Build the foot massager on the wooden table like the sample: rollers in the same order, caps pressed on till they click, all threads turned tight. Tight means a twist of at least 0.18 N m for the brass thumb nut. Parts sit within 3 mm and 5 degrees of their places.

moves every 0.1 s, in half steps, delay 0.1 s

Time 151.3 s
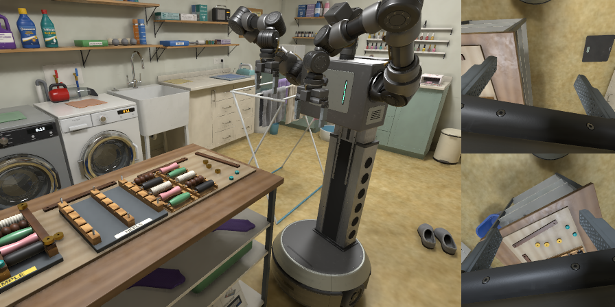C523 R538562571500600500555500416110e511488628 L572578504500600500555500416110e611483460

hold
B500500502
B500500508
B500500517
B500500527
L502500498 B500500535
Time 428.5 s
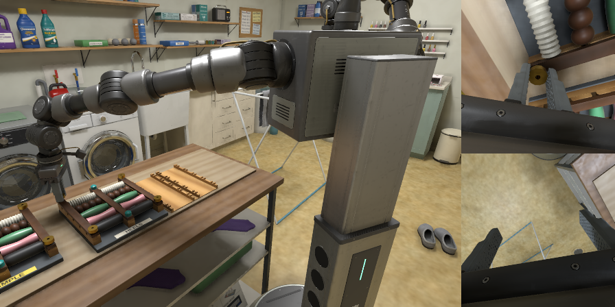C523 R593535542500600500407500464110e655460557 L360628448500600501527501404024e421540447

L502502500
L502506500500508500500
L500506500500548500500
L500502500498592500500
L500502500500620500500
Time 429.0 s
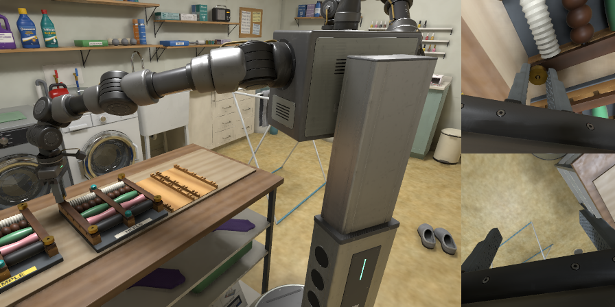C523 R594535542500600500407500464110e655460557 L360628447500600500507500400024e421539444

L500502500500626500500
L500502500500628500500
L500502502500628500500
L500502502500626500500
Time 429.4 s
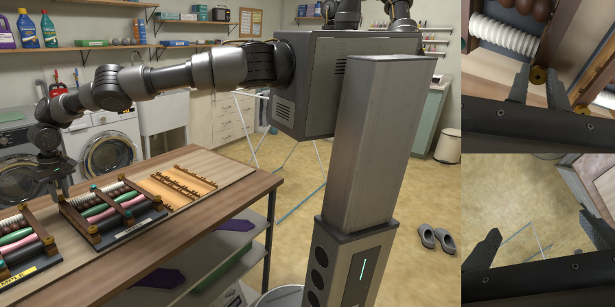C523 R593535542500600500407500464110e655460557 L360628447500600500429500430024e420534440

L500502502500626500500e499492496
L500502502500626500500e500498500
L502502502500626500500e500500500
L502502502500628500500e500502502
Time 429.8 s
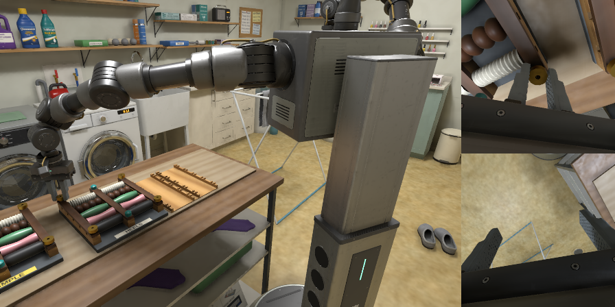C523 R593535542500600500407500464110e655460557 L360628447500600500400500509024e420533440

L503502504500628500500e502502502
L503502504500626500500e500500500
L503500504500626500500e500498500
L504500501500626500500e500502498
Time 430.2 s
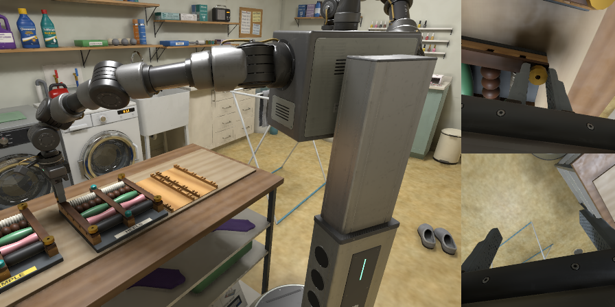C523 R593535542500600500407500464110e655461557 L360628447500600500443500582024e420533440

L504500501500626500500
L504500501500626500500e500502498
L504500501500626500500
L504500501500626500500e500502500
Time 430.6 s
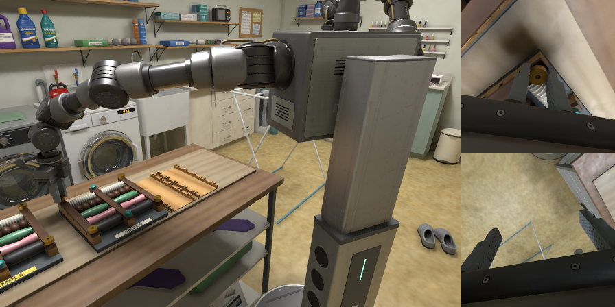C523 R593535542500600500407500464110e655460557 L360628448500600500526500596023e420533440

L504500501500626500500e500506502
L504500499500626500500
L504500499500626500500e500500498
L504500499500626500500
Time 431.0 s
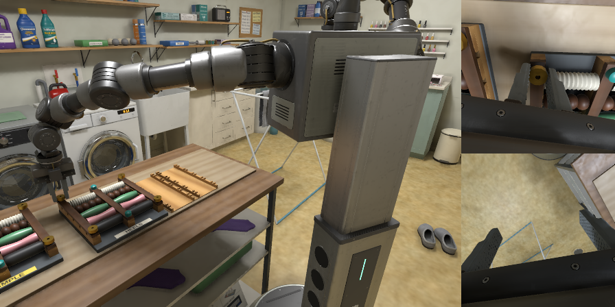C523 R593535542500600500407500464110e655460557 L360628448500600500591500542023e420533440

L502500500500618500500
L502500500500584500500
L502500500500544500510
L502500500500514500508
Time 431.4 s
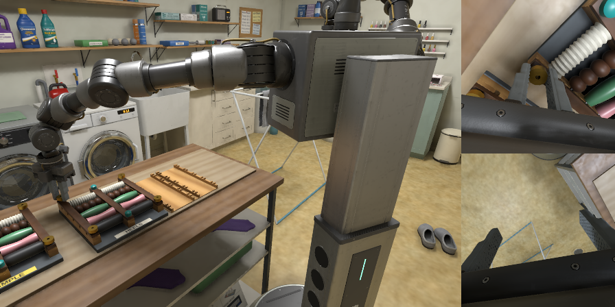C523 R593535542500600500407500464110e655460557 L360628448500600500597500474023e420532439

hold
hold
hold
hold
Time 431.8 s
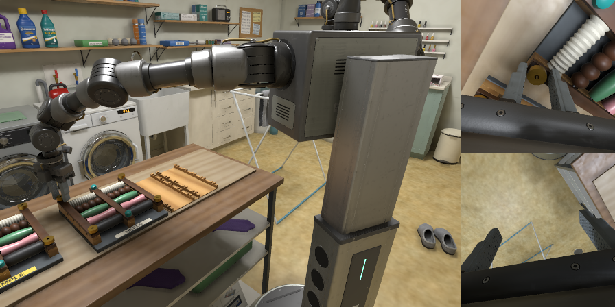C523 R593535542500600500407500464110e655460557 L360628448500600501596500471031e420532439

L500500500500452500500
L500500500500406500500
L500500500500378500500
L500500500500378500500
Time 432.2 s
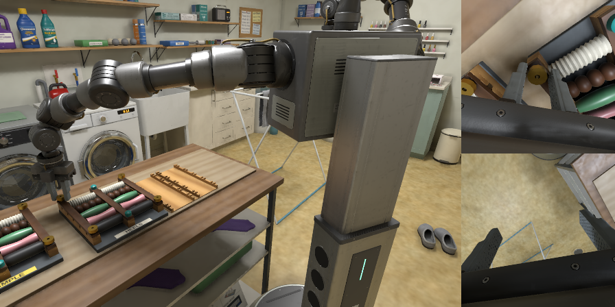C523 R593535542500600500407500464110e655460557 L360628448500600501599500511031e420533439

L500500500500378500500
L502500500500378498500e506530529
L502500500500376498500
L500500500500376500500
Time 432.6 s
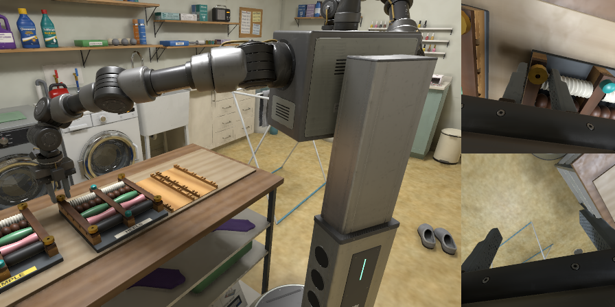C523 R593535542500600500407500464110e655460557 L360628448500600500549500587031e421539445

L500500500500376500500
L502500500500376500500
L502498502500378500500e502504508
L500498500500378500500
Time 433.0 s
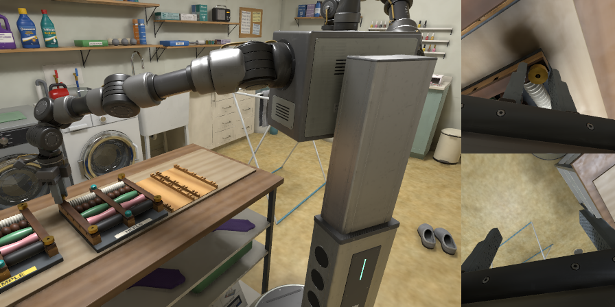C523 R593535542500600500407500464110e655460557 L360628448500600501466499594031e422543449

L500498498500378498500e499496496
L500500500500378498500e500498498
L500500500500376500500e500498498
L500500500500376500500e500500500
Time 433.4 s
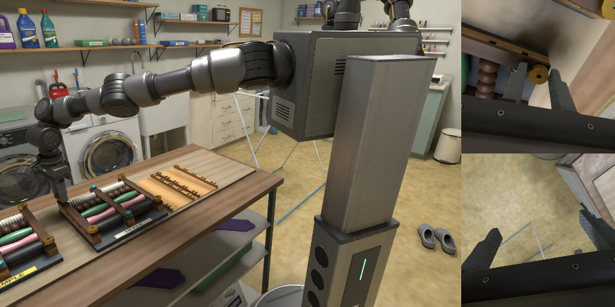C523 R593535542500600500407500464110e655460557 L360628448500600500412500547031e422542449

L500500500500378500500e500500500
L502500500500378500500e500500500
L500500500500376500500e498498498
L500498500500376500500e500500500
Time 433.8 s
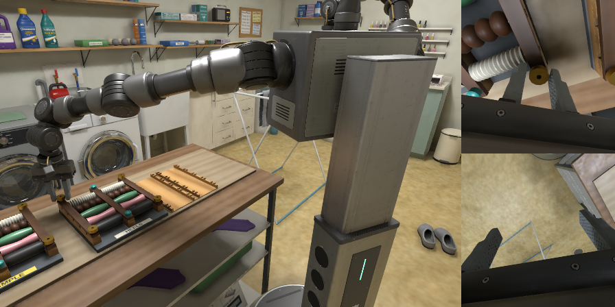C523 R593535542500600500407500464110e655460557 L360628447500600500411500455031e422542449

L500500500500378500500e500500500
L500500502500384500500e499496496
L502500500500418500500
L502498500500456500481
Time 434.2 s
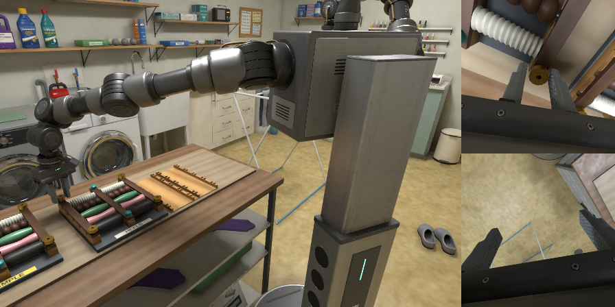C523 R593535542500600500407500464110e655460557 L360629448500600500465500406031e422542449

hold
L500500500500496500500
hold
hold
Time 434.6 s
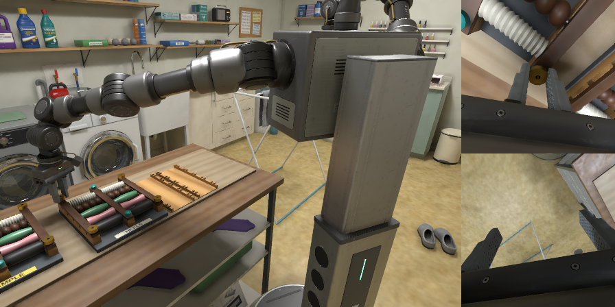C523 R593535542500600500407500464110e655460557 L360628447500600500471500404024e422542449

hold
L500500502502508500500
L500500502502546500500
L500500502500590500500
L500500502500616500500
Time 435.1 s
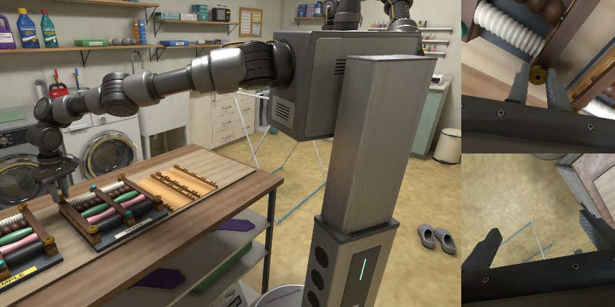C523 R593535542500600500407500464110e655460557 L360628447500600500445500417023e421540446

L500500502500622500500
L500500502500622500500
L500500502500622500500e496476478
L500500502500622500500
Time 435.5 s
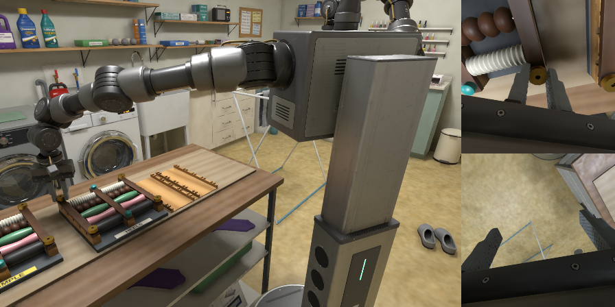C523 R593535542500600500407500464110e655460557 L360628447500600500401500485023e420535441

L502500502500622500500
L502500502500622500500e497494496
L503500504500622500500
L503500504500622500500e500502502
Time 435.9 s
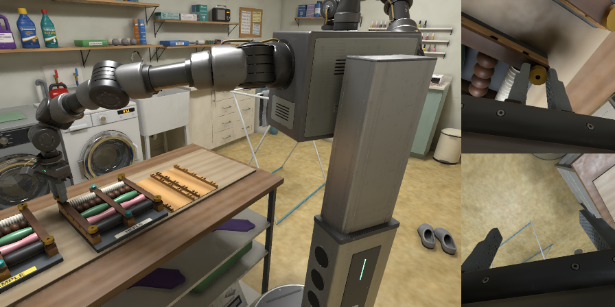C523 R593535542500600500407500464110e655460557 L360628447500600500422500563023e420533440

L505500503500622500500e500506502
L504500501500622500500
L504500501500622500500e500500498
L504500501500620500500
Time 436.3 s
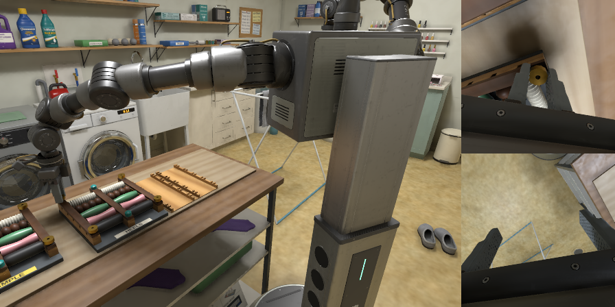C523 R593535542500600500407500464110e655460557 L360628447500600500495500600023e420533440

L504500501500620500500e500500500
L504500501498622500500
L504500501498624500500e501504504
L504500499500622500500
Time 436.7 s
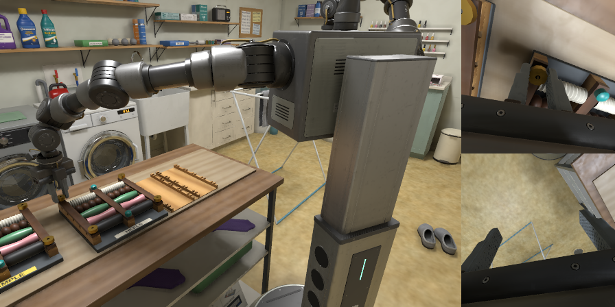C523 R593535542500600500407500464110e655460557 L360628448499600500571500570023e420533440

L504498499500620500500e500506500
L504498499500620500500
L504498499498620500500
L502498500498622500500
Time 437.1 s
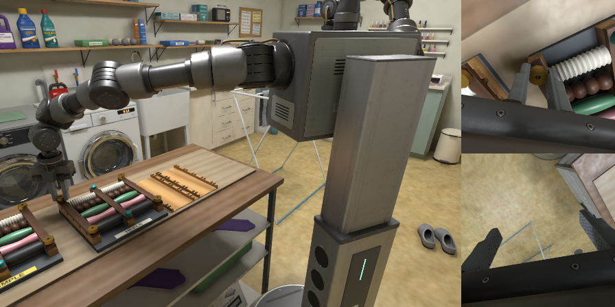C523 R593535542500600500407500464110e655460557 L360629448500600501600500505023e420533440

L502498500500614500500
L502498500500582500500
L502498500500542500510
L502498498500514500508
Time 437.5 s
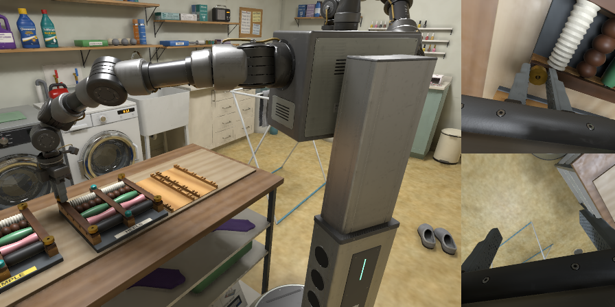C523 R593535542500600500407500464110e655460557 L360629448500600500581500441023e419530439

hold
hold
hold
hold
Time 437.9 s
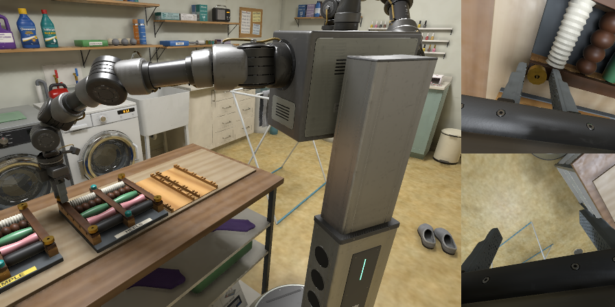C523 R593535542500600500407500464110e655460557 L361628447500600500580501440032e419530438

hold
hold
hold
L500500502500450500500
L500500502500400500500
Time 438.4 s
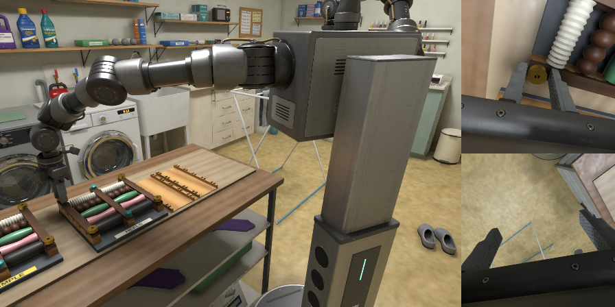C523 R593535542500600500407500464110e655460557 L360628448500600500585500448031e419531439

L500500500500372500500
L500500500500370500500
L500500500500370500500
L500500500500372500500
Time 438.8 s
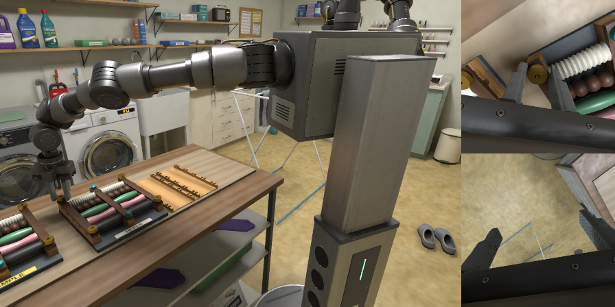C523 R593535542500600500407500464110e655460557 L360628448499600500597500523031e420533439

L500498500500370500500e507532531
L500498500500370500500
L502500500500372500500
L502500500500370500500
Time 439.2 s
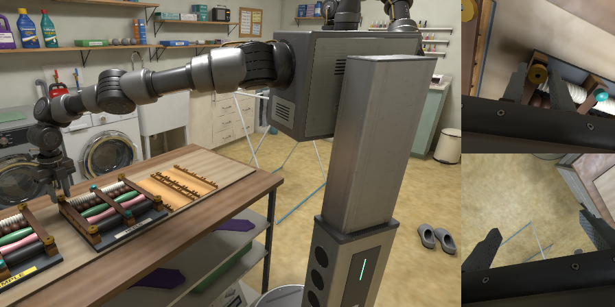C523 R593535542500600500407500464110e655460557 L360628448500600500543500590031e421539445

L500500500500370500500
L500500500502370500500e501504504
L500500500500370500500e499496494
L500500500500370500500e499496496
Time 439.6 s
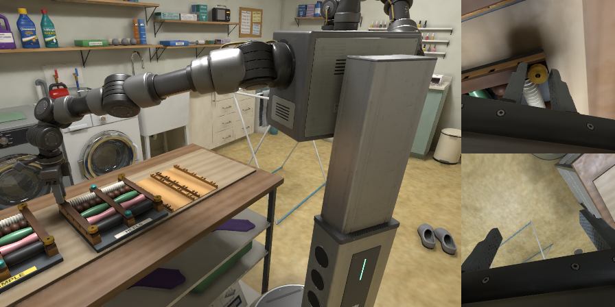C523 R593535542500600500407500464110e655460557 L360628447500600500447500584031e422542449

L500500500500370500500
L500498500500370500500e500498498
L502500502500370500500e499498496
L500498500500370500500
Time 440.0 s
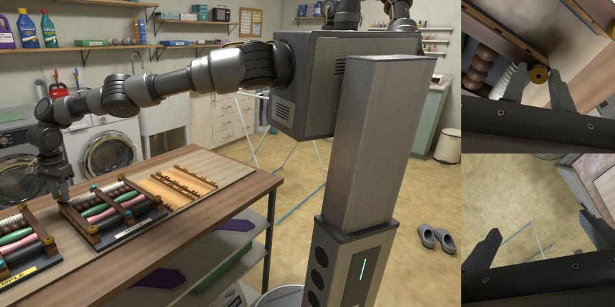C523 R593535542500600500407500464110e655460557 L360628448500600500401500512031e422542449

L500500498500368500500e500500500
L500500500500368500500e499496496
L500500500502370500500
L502498502502370500500e500500500
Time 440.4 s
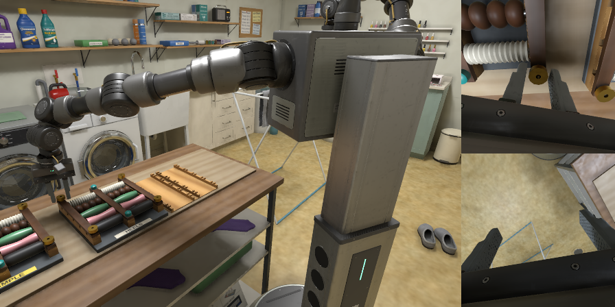C523 R593535542500600500407500464110e655460557 L360628448500600500429500430031e422542449

L502500500500370500500e499498496
L500500500500376500500
L500500500500406500500e500500500
L500498500500442500481e498494492
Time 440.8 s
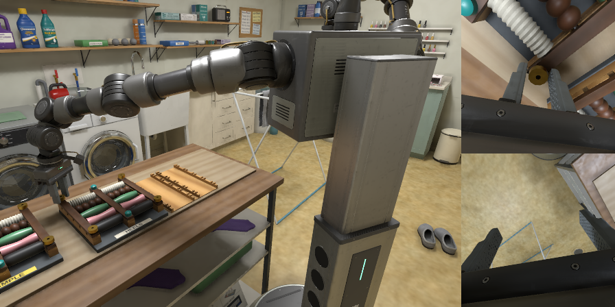C523 R593535542500600500407500464110e655460557 L360628448500600500496500400031e422542449

L500498500500474500500
hold
hold
L500500500500508500500
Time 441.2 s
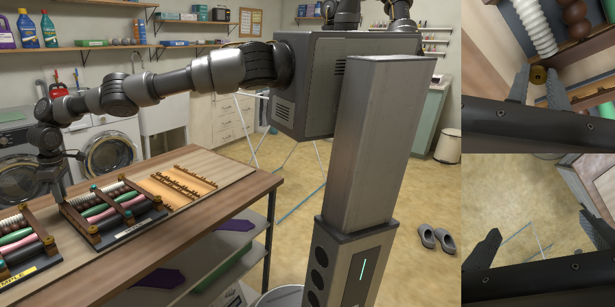C523 R593535542500600500407500464110e655460557 L360628448500600500514500401024e422542448

L500500500500548500500
L500500500500592500500
L500500500500616500500
L500500500500622500500
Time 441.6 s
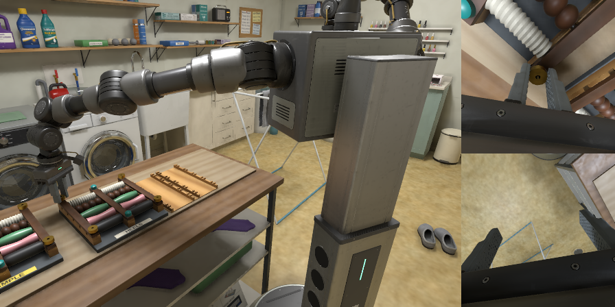C523 R593535542500600500407500464110e655460557 L360628447500600500474500404023e421540446

L500500502500622500500
L500498502500624500500
L500500502500624500500
L500498502500624500500
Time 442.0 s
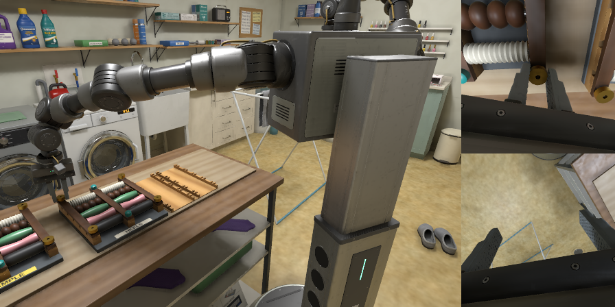C523 R593535542500600500407500464110e655460557 L360628447500600500406500466023e420534440

L500498502500622500500e500494498
L502498502500622500500
L503498504500624500500e500500502
L503498504500622500500
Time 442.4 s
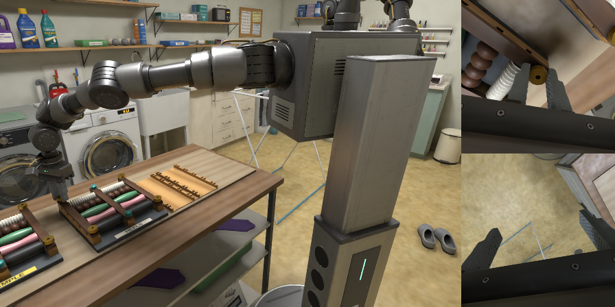C523 R593535542500600500407500464110e655460557 L360629447500600500412500547023e420533440

L503498504500622500500e501504504
L504498501500622500500
L504498501500624500500e500504500
L504498501500624500500
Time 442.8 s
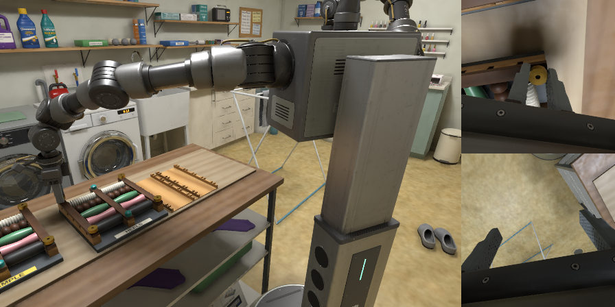C523 R593535542500600500407500464110e655460557 L360629447500600500477500597023e420533440

L504498501500622500500e500504502
L504498501500622500500
L504498501500622500500e500502500
L504498501500624500500e500502500
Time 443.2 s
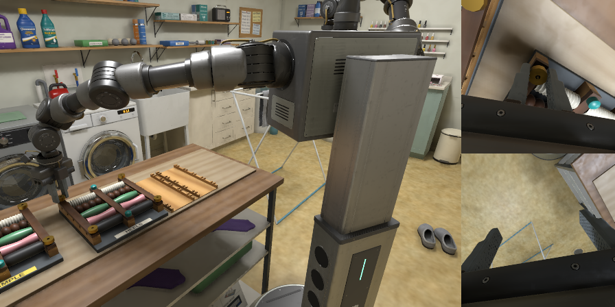C523 R593535542500600500407500464110e655460557 L360629448500600500558500582023e420533440

L504498499500622500500
L504498499500622500500e500500500
L504498499500622500500
L502498500498624500500
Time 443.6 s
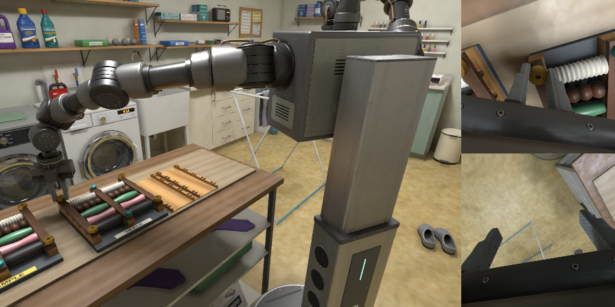C523 R593535542500600500407500464110e655460557 L360629448500600501599500511023e420533440

L502498500500622500500
L502498500500614500500
L502498498500582500500
L502498498500542500510
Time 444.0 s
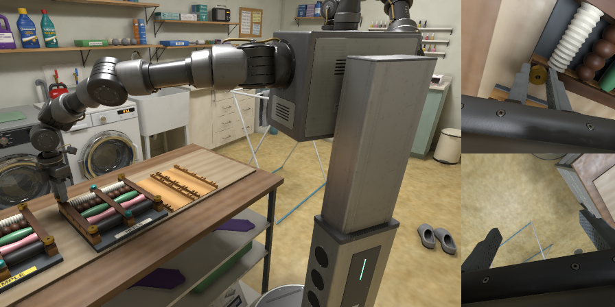C523 R593535542500600500407500464110e655460557 L360629448500600500580500440023e419530439

L502498498500514500508
L500498500
hold
hold
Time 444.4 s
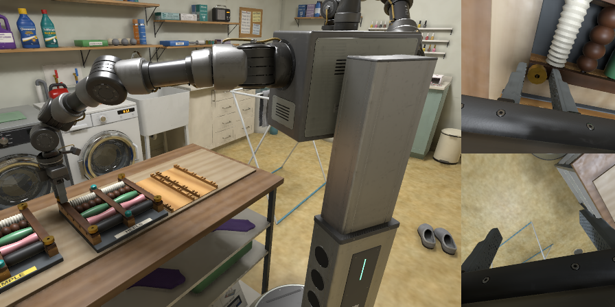C523 R593535542500600500407500464110e655460557 L360628448500600500576500435031e419530439

hold
hold
hold
L502498500500450500500
L500498500500400500500
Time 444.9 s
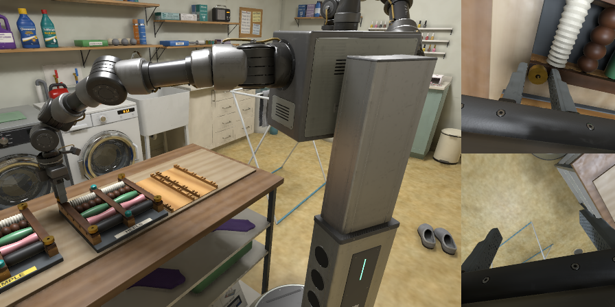C523 R593535542500600500407500464110e655460557 L360628448500600500577500437031e419530439

L500500498500372500500
L500500500500372500500
L500500500500370500500
L500500500500370500500e506526517
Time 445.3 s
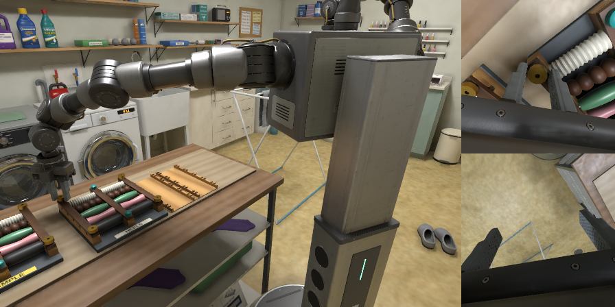C523 R593535542500600500407500464110e655460557 L360628447500600500599500517031e420534440

L502500500500370500500
L502500500500368500500
L502500500500370500500
L500500500500372498500e512536547
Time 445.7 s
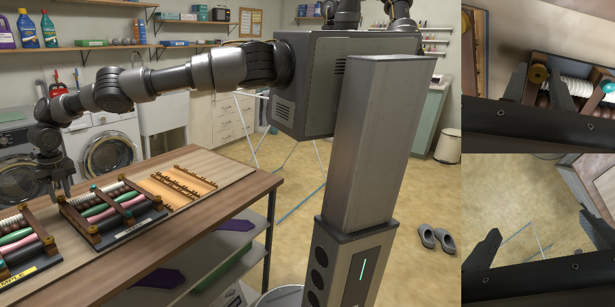C523 R593535542500600500407500464110e655460557 L360628448500600500548500588031e421539445

L500500500500372498500e509524533
L500498502500370500500e501508514
L500498500500368500500
L500500500500370500500e500500500
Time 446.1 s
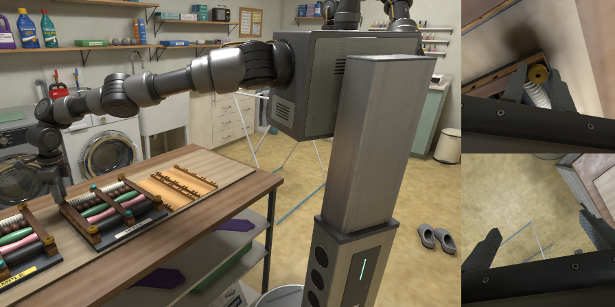C523 R593535542500600500407500464110e655460557 L360628448500600501461499592031e422542449

L500500500500372500500e500498498
L500500500500370500500
L500500500500370500500e500500500
L500498500500370498500e499496496
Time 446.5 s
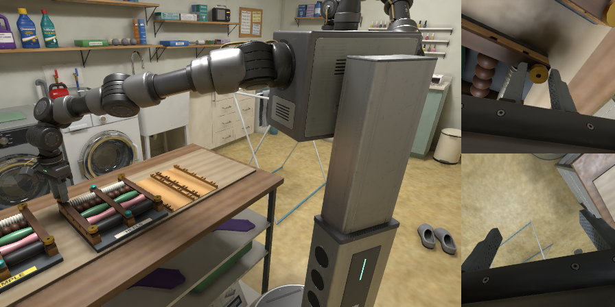C523 R593535542500600500407500464110e655460557 L360629447500600500404500528031e422543449

L502498500500368500500e499496496
L502500500500370500500
L500500500500370500500e500500500
L500500500500370498500e497496496
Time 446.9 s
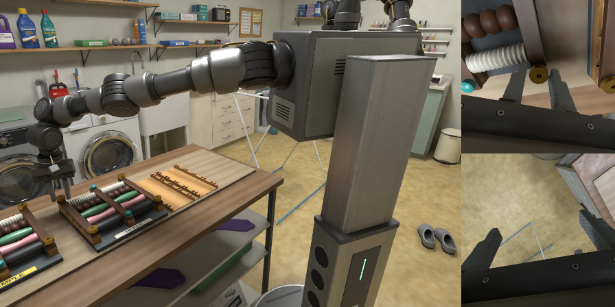C523 R593535542500600500407500464110e655460557 L360628447500600500419500442031e422543449

L500498500500370500500e500498498
L500498500500376500500e500500500
L502500500500406500500
L502500500502444500481
